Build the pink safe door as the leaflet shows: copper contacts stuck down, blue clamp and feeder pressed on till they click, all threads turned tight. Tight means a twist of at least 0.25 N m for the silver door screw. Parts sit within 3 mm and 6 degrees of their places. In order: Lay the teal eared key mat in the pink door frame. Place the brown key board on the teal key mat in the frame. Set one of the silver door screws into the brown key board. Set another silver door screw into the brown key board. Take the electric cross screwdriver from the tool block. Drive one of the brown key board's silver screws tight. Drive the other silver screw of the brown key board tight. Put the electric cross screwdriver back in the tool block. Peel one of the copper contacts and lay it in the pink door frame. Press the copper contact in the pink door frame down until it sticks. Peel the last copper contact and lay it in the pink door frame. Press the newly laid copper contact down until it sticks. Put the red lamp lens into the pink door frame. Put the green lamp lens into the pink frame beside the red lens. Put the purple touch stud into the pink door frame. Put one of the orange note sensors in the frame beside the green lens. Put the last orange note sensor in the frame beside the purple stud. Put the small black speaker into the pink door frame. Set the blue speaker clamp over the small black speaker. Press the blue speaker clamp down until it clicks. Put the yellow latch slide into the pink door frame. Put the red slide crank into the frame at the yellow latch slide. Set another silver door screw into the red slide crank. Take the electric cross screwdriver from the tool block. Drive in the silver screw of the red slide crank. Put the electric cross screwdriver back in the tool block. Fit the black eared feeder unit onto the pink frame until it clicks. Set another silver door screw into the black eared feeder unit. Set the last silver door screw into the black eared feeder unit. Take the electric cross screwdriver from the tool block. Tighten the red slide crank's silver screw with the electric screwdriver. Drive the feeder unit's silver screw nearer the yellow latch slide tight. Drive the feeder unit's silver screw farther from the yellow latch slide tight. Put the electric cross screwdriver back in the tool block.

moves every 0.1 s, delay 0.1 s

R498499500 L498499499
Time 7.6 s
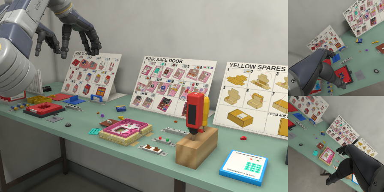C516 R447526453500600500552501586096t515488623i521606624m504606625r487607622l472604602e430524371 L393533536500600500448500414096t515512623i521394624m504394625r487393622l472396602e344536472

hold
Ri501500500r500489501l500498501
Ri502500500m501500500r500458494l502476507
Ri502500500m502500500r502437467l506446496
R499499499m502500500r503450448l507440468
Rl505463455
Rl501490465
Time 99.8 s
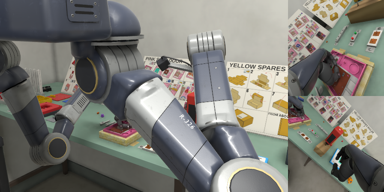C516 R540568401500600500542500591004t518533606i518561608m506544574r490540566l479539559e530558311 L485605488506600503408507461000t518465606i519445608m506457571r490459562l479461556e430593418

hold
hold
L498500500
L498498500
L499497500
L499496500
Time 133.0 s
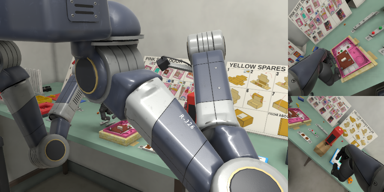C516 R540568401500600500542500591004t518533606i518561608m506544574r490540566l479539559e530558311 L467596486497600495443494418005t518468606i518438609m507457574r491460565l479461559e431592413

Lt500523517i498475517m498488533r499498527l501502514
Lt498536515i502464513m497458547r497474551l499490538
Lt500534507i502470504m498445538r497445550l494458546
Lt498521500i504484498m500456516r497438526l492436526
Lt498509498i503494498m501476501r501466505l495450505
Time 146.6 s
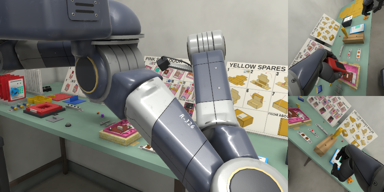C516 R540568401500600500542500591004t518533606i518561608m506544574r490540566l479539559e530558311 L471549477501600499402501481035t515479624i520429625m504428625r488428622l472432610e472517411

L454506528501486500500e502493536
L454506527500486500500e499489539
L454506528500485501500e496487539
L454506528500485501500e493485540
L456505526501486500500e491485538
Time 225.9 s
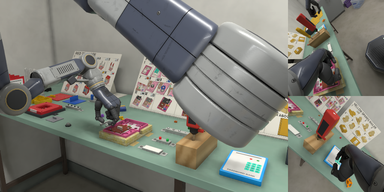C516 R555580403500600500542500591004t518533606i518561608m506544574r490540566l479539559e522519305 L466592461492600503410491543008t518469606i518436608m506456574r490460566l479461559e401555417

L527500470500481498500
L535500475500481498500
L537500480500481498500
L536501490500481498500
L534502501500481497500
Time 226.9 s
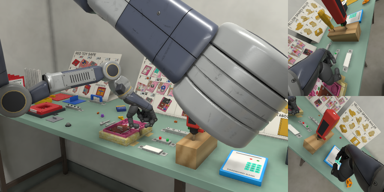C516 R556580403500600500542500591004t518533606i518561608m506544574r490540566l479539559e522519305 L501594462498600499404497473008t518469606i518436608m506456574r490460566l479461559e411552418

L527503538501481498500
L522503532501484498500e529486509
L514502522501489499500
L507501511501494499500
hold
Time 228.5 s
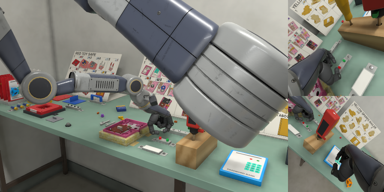C516 R556580403500600500542500591004t518533606i518561608m506544574r490540566l479539559e521519305 L516607470500600500413500450007t518468606i518436608m506456574r490460566l479461559e425546421

L498504500
hold
hold
L499499500
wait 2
L499500500
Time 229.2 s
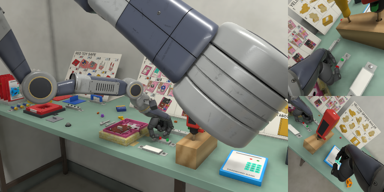C516 R556580403500600500542500591004t518533606i518561608m506544574r490540566l479539559e521519305 L516609470500600500413500450007t518468606i518436608m506456574r490460566l479461559e425546421

L499502500
L499502500
L499501500
hold
hold
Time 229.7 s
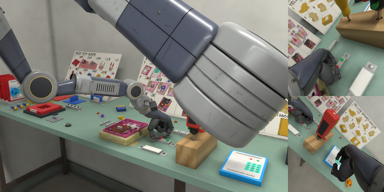C516 R556580403500600500542500591004t518533606i518561608m506544574r490540566l479539559e521519305 L516610470500600500413500450007t518468606i518436608m506456574r490460566l479461559e425546421

hold
Lt500496500i500504500
hold
Li501504500
Lt500503500i501504500
Li501504500
L499500500i500504500
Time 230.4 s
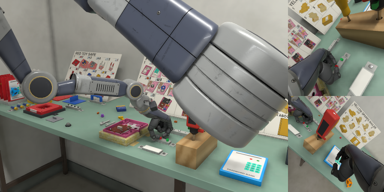C516 R556580403500600500542500591004t518533606i518561608m506544574r490540566l479539559e521519305 L516610470500600500413500450003t518467606i519442608m506456574r490460566l479461559e425546421

Li500504500
Li500504500
Lt500498499i500501499
Lt500495498i500503498m500500498r500499498l500500498
Lm500500497r500500497
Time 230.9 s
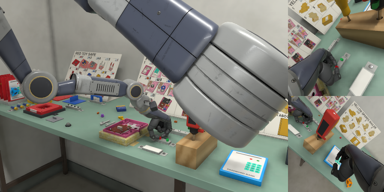C516 R556580403500600500542500591004t518533606i518561608m506544574r490540566l479539559e521519305 L516610470500600500413500450001t518467606i519446607m506456573r490460565l479460559e425546421

Lt500497499m500500497r500500497l500500497
Li501503498m500500497r500500497
Lm500500497r500500497l501499498
Li501504498m500500497r500500497l501499498
hold
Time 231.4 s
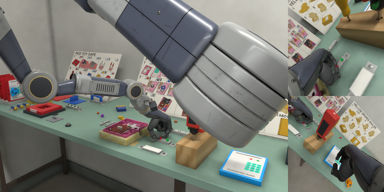C516 R556580403500600500542500591004t518533606i518561608m506544574r490540566l479539559e521519305 L516610470500600500413500450000t518466606i519446608m507456568r490460560l479459554e425546421

Lt500498499m500500497r500499498l500500498
hold
Lm500500498r500499498l500499498
hold
L499499500
L499498500r499499499
L499496500
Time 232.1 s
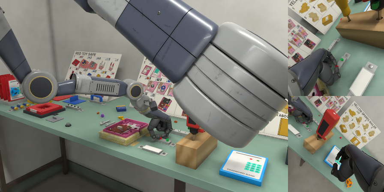C516 R556580403500600500542500591004t518533606i518561608m506544574r490540566l479539559e521519305 L516609470500600500413500450000t518466606i519446608m507456565r490459558l479459552e425546421

L499493499
L499490499
L498484500
L497475501500499501500
L492469505500498501500
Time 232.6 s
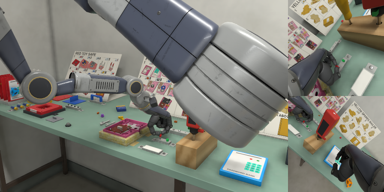C516 R556580403500600500542500591004t518533606i518561608m506544574r490540566l479539559e521519305 L516604471500600500413500450000t518466607i519446608m507456565r490458557l478458552e425546421

L484468512500496501500
L474477520499494501500
L467489525499493501500
L463498528499493501500
L464500529499493501500
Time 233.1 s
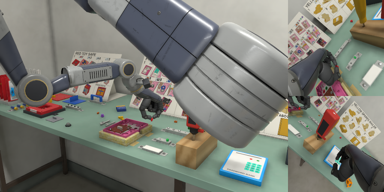C516 R556580403500600500542500591004t518533606i518561608m506544574r490540566l479539559e521519305 L504592480498600499419498442000t518466607i519446608m507456565r490458557l478458552e419549421

L464501529499493501500
L464501529499493501500
L465503527499493502500
L469506524499494501500
L477511517500495501500
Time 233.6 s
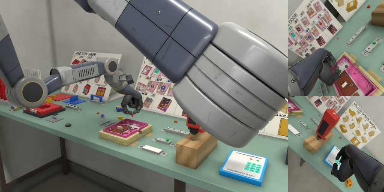C516 R556580403500600500542500591004t518533606i518561608m506544574r490540566l479539559e521519305 L485594495496600497427495432000t518466607i519446608m507456565r490458557l478458552e415550424

L488515508
L496515502
L499512500
L499507499
L499503499
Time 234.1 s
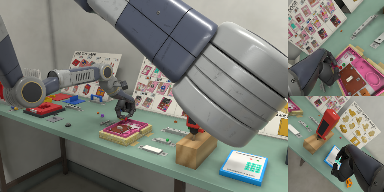C516 R556580403500600500542500591004t518533606i518561608m506544574r490540566l479539559e521519305 L481601499496600497429495429000t518466607i519446608m507456565r490458557l478458552e414551424

L499501500
L499500500
Le504499498
hold
hold
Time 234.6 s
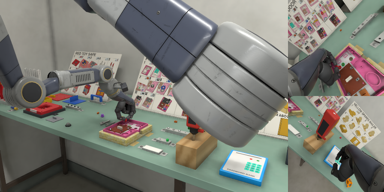C516 R556580403500600500542500591004t518533606i518561608m506544574r490540566l479539559e521519305 L481602499496600497429495429000t518466607i519446608m507456565r490458557l478458552e415550423

hold
L499501500
L499503500499500499500
L499506500
L499507501499500500500
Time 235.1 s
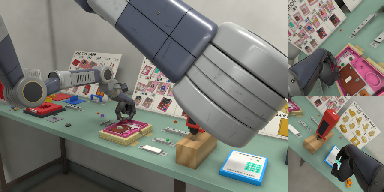C516 R556580403500600500542500591004t518533606i518561608m506544574r490540566l479539559e521519305 L481604499496600496429494429000t518466607i519446608m507456565r490458557l478458552e415550423

L499504501499500500500
L499502500
hold
hold
hold
L498500500
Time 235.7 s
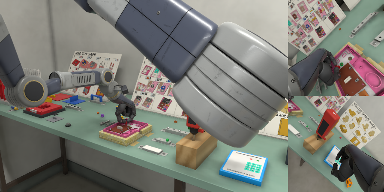C516 R556580403500600500542500591004t518533606i518561608m506544574r490540566l479539559e521519305 L481605499496600495429494429000t518466607i519446608m507456565r490458557l478458552e415550424

L498501500
L498502500
L499502500501500500500
L499503500
L499503499
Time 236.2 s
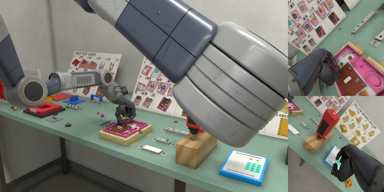C516 R556580403500600500542500591004t518533606i518561608m506544574r490540566l479539559e521519305 L481606499496600496429494429000t518466607i519446608m507456565r490458557l478458552e415550424

hold
L499501500
hold
hold
hold
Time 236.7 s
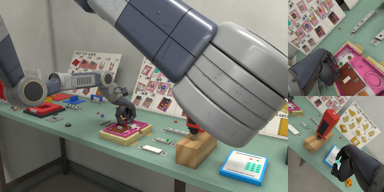C516 R556580403500600500542500591004t518533606i518561608m506544574r490540566l479539559e521519305 L481606499496600496429495429000t518466607i519446608m507456565r490458557l478458552e415550424

Lt500498499i500502499
Lt501500500i500501500
Lt500502500i500498500
Lt500503501i500497500
Lt500504500i500496500
Lt500501500
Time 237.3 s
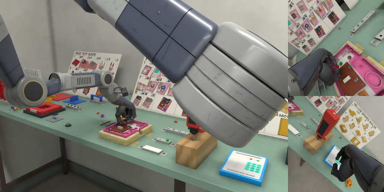C516 R556580403500600500542500591004t518533606i518561608m506544574r490540566l479539559e521519305 L481606499496600496429494429003t518469607i519445607m507456565r490458557l478458552e415550424

L499500500t500499500i500496501
Lt500498500i499496501
hold
Li499496502
Li499495502
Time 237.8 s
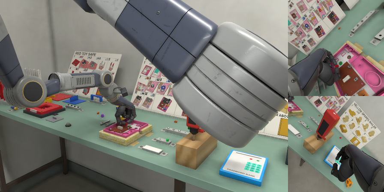C516 R556580403500600500542500591004t518533606i518561608m506544574r490540566l479539559e522519305 L481607499496600496429495430003t518468607i519444607m507456565r490458557l478458552e415550424

hold
hold
Li499495502
hold
L500499501t500502500i499490502m500500503r500500502l500501502
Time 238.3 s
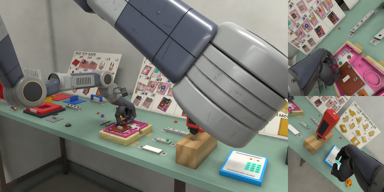C516 R556580403500600500542500591004t518533606i518561608m506544574r490540566l479539559e522519305 L481607499496600496429495430003t518468607i519443607m507456565r490458557l478458552e415550424

L499497501t500501500i499488502m500500506l500502504
L500491502i498488502m500500506r500501506l500500503
L500485502i498490502m500500505r500500504l500500503
L502477500500501500500m500500503r500500503l500500503
L505470495500502500500i501503499m500500502r500500502l500500502
